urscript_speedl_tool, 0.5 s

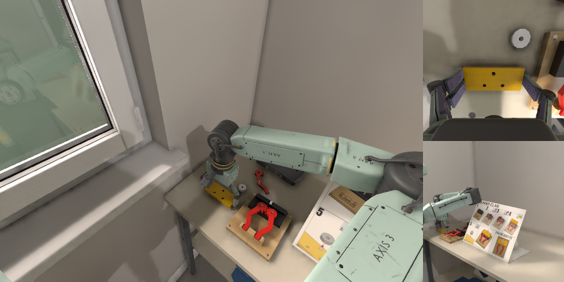R 32 556 395, 0 100 0, 76 1 -65, 107. Base. Camera 571, 0 64 77, 100 0 0

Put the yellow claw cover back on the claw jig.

speedl(in_tool([0.013, 0.042, -0.119, 0.00, 0.00, 0.00]), a=5)
rq_move(47)
set_base([0.000, 0.000, 0.000])
